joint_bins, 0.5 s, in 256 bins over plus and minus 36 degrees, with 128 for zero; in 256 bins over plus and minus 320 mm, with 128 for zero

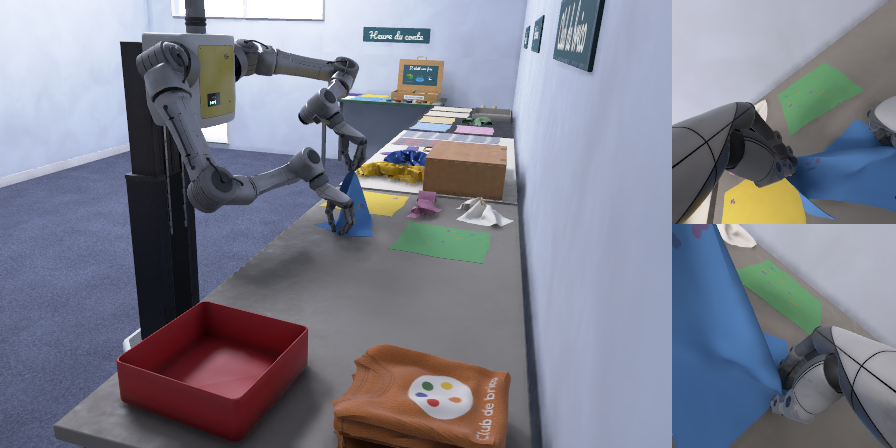R joints 31 24 -67 105 0 -85 80, 558 -41 17, 2 0 -100, 100 -6 2, 16, tips 16 33 134, 25 68 135, 7 62 135, -11 62 131. L joints 69 54 -94 134 26 -83 108, 546 123 179, 3 0 -100, -100 -3 -3, 0, tips 17 -44 135, 25 -52 135, 8 -54 136, -11 -52 132. Torso joints 780. Base. Camera 1018 -1572 586, -28 90 -33, 95 31 3

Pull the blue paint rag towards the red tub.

128 128 128 128 128 128 128 0 128 130 128 128 126 128 128 125 128 128 125 128 128 128 128 128 128 128 128 0 128 128 128 128 128 128 128 128 128 128 128 128 128 128 128 128
